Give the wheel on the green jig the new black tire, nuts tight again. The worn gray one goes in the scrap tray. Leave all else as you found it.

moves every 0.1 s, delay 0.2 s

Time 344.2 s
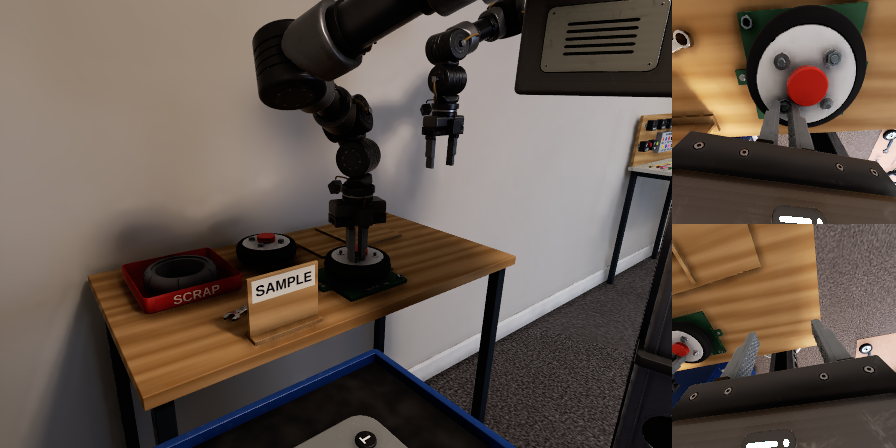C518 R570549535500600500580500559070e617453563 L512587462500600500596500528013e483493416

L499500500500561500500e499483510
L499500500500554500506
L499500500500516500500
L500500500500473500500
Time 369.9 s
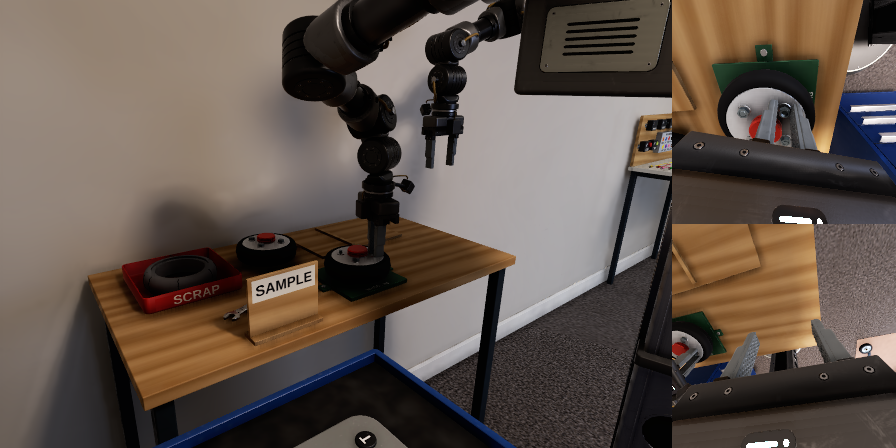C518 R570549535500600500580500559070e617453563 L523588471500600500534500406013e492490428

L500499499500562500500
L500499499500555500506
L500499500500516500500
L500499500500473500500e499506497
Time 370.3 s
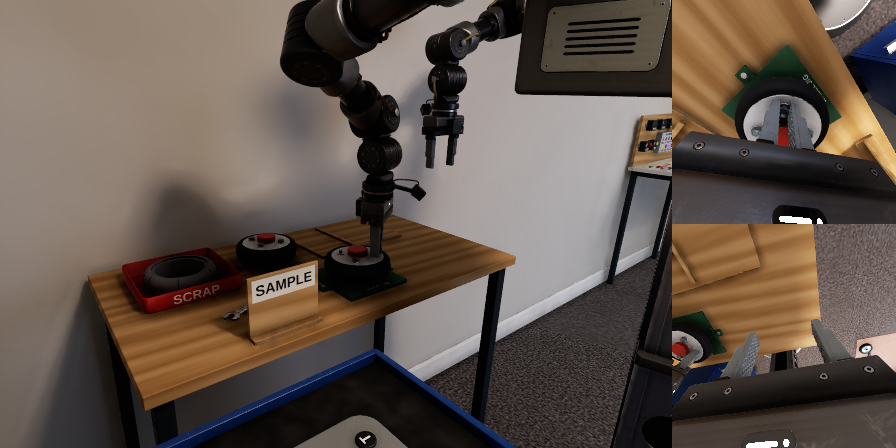C518 R570549535500600500580500559070e617453563 L523588471500600500459500409013e492483432

L500499501501445500500
L500500501501438500500
L500500501500438500500
L500501501500446500491
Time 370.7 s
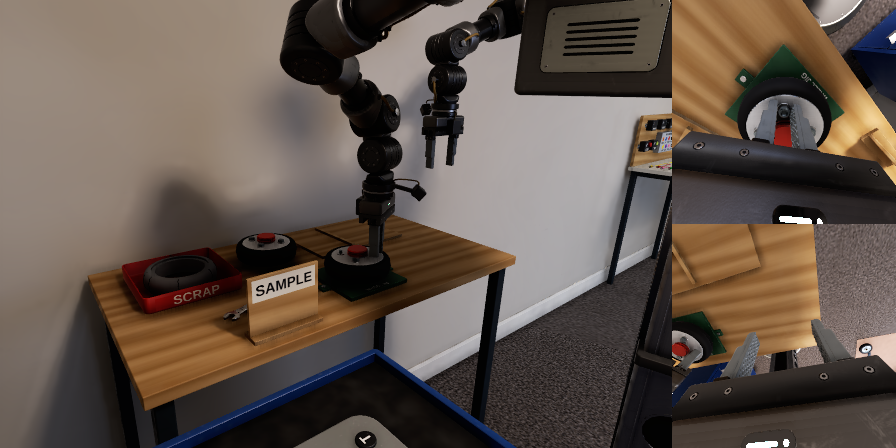C518 R570549535500600500580500559070e617453563 L523587471500600500472500404019e492484431

L500501500500484500500
L500500499500527500500e501491506
L500500499500555500500
L500500499500561501500
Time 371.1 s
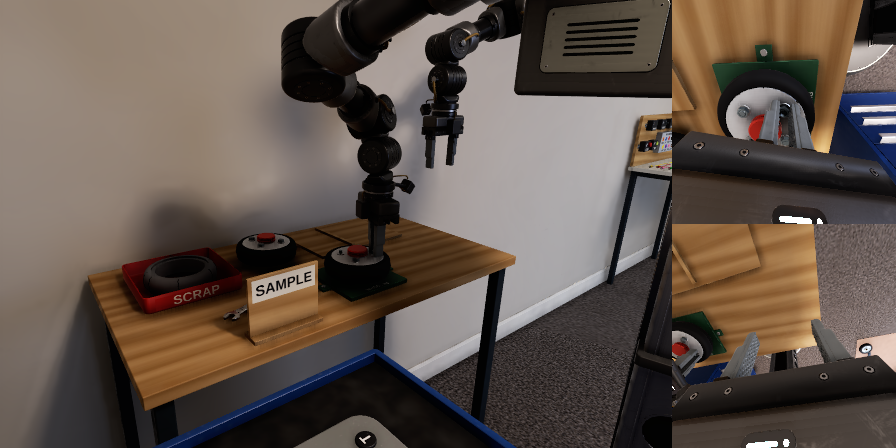C518 R570549535500600500580500559070e617453563 L523587471500600500534500406013e491490428

L500500499500563500500
L499500499500554500506e503482511
L499500500500516500500
L500500500500473500500
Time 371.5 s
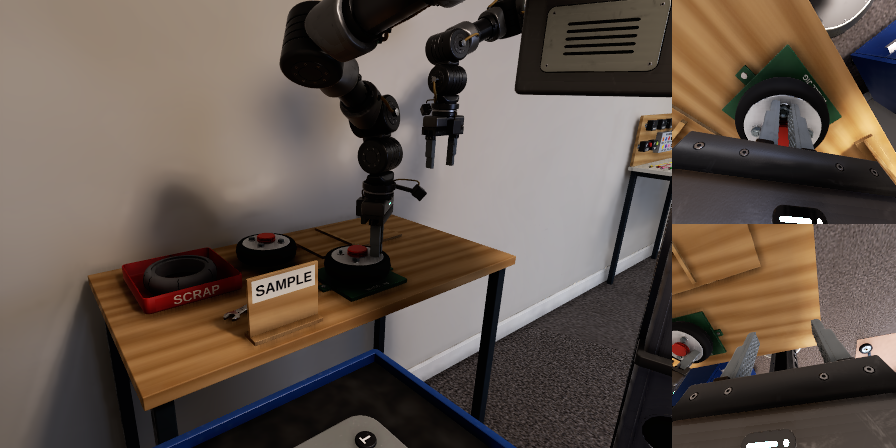C518 R570549535500600500580500559070e617453563 L523587471500600500460500408013e492484432

L501500501500446500500
L500500500500439500500
L500500501500437500500
L500500501500446500491e500513493
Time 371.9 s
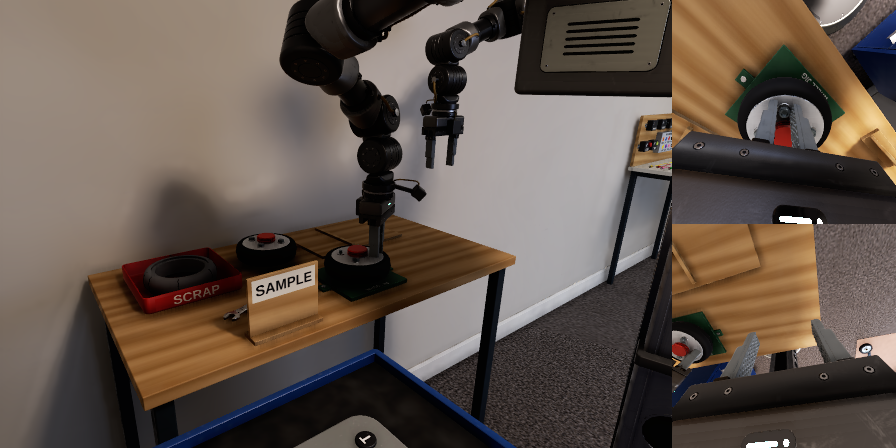C518 R570549535500600500580500559070e617453563 L523587471500600500471500404019e492484431

L500500500500484500500
L500500499500527500500
L500500499500555500500
L500500499500562501500
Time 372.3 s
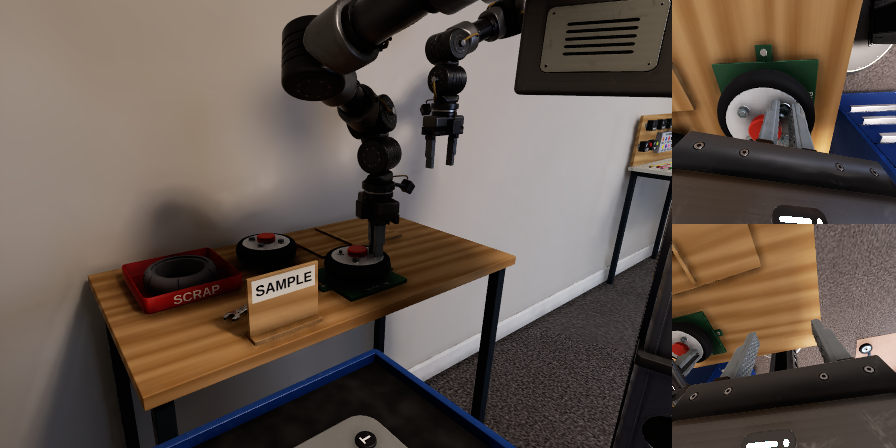C518 R570549535500600500580500559070e617453563 L523587471500600500536500407013e491489428

L500500499500562501500e503480512
L499500499500558500500
L499500499500539500500
L500500500500517500500
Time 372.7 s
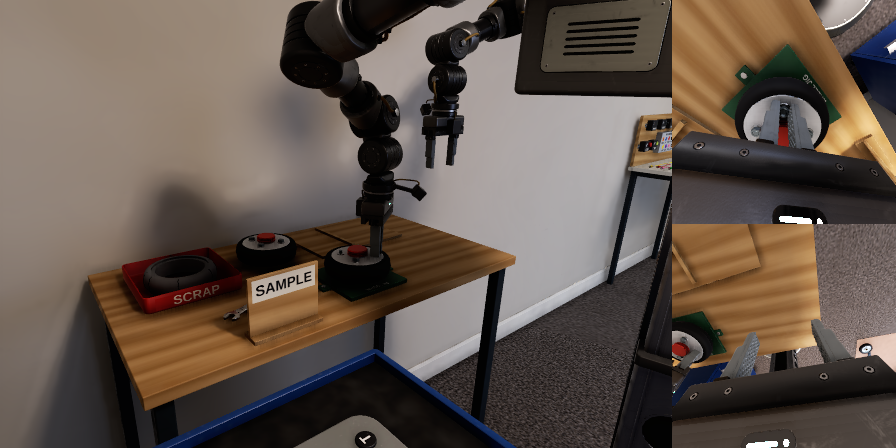C518 R570549535500600500580500559070e617453563 L523588471500600500460500408013e492483432

hold
hold
L500500500500500500500
hold
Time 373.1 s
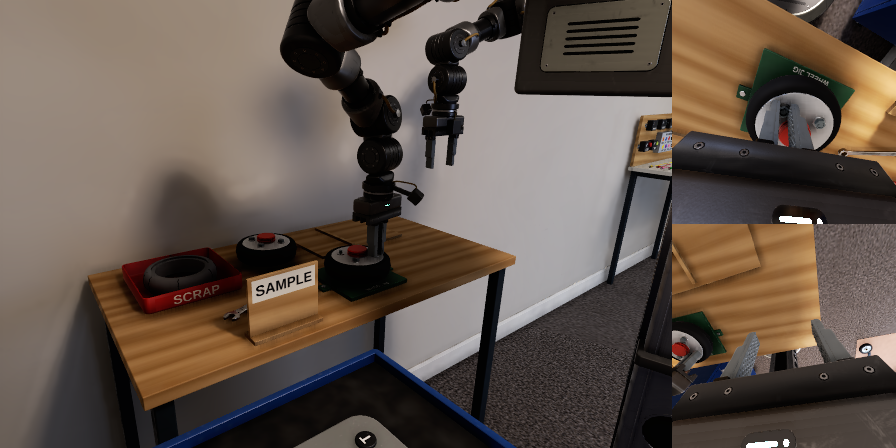C518 R570549535500600500580500559070e617453563 L523588471500600500431500428013e493480434

hold
L500500500500477500506
L500500501500454500500
L500500501500439500500
L500500501500439500500e498516491
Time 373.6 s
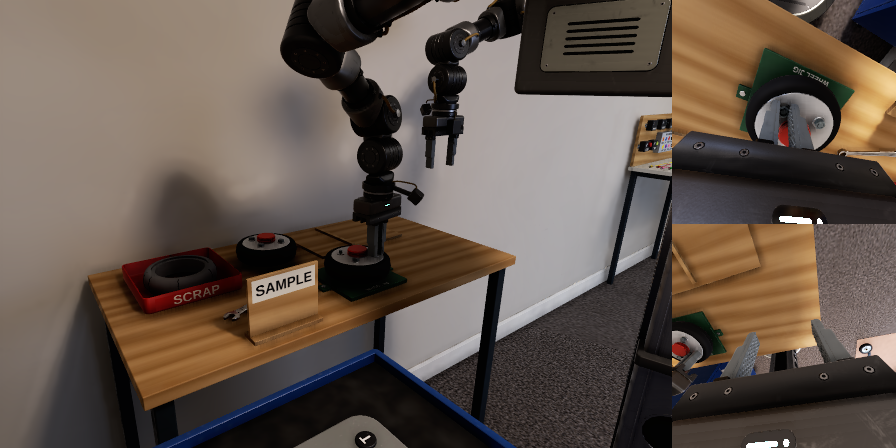C518 R570549535500600500580500559070e617453563 L523588471500600500432500427013e492481433

L500500501500439500500
L500499501500446500491
L501500500500484500500
L500500499500527500500
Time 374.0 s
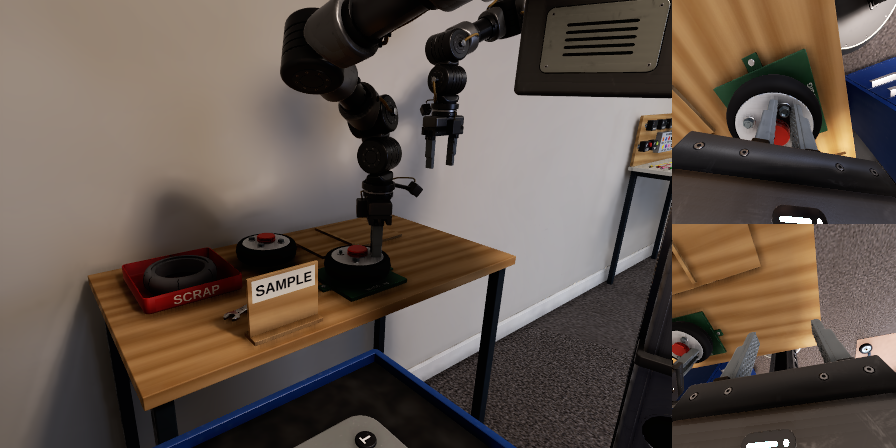C518 R570549535500600500580500559070e617453563 L523587471500600500513500401019e492488430

L501500499500555500500e501484509
L500500499500561500500
L500500499500562500500
L500500499500554500510e502483509
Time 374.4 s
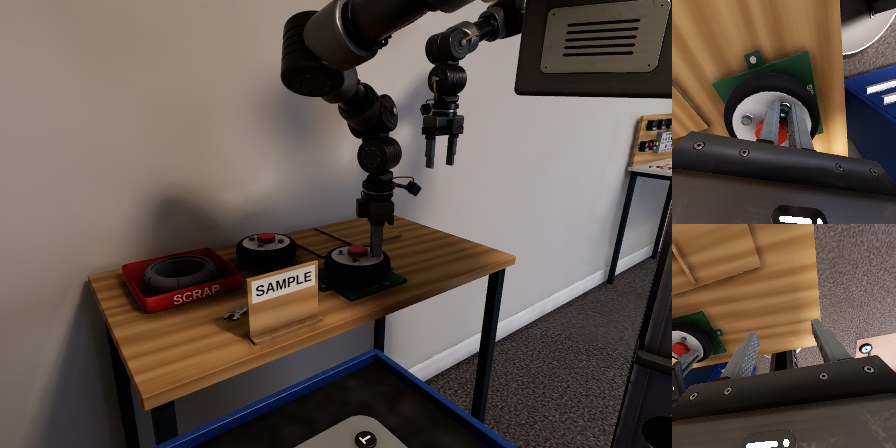C518 R570549535500600500580500559070e617453563 L523587471500600500510500401013e492487430

L500500500501516500506
L500500501501473500500
L500500501500445500500
L500500500500438500500e499517491
